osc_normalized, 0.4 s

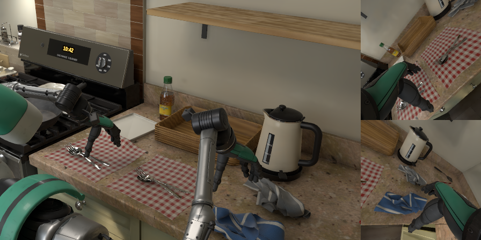R 463 -435 1096, -1 0 -100, 93 -38 -1, 96, tips 15 -11 123, 21 105 125, 4 105 125, -12 105 122, -28 103 103. L 466 14 1038, 1 7 -100, -98 21 1, 96, tips 15 11 123, 21 -104 125, 4 -104 125, -12 -105 122, -28 -104 102. Base. Camera -308 -752 1638, 77 48 -42, 54 -84 4

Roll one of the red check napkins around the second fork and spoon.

[0.004, 0.198, -0.112, 0.026, -0.003, 0.160, -0.81, 0.001, 0.030, 0.007, 0.000, -0.026, 0.004, 0.000, -0.018, 0.000, 0.000, -0.023, 0.000, 0.001, -0.011, 0.006, 0.011, -0.065, -0.047, -0.040, 0.009, 0.013, -0.77, 0.000, -0.054, 0.011, -0.001, 0.034, 0.005, 0.000, 0.023, 0.000, 0.000, 0.030, 0.000, -0.001, 0.028, 0.015, 0.000, 0.000, 0.000]
